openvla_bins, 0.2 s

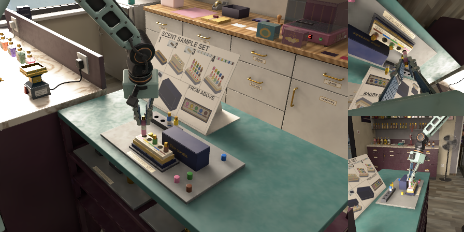R -95 8 1031, -3 63 77, -100 3 -6, 15. Camera 645, 1 -87 -50

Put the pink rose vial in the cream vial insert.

129 130 128 128 129 126 12
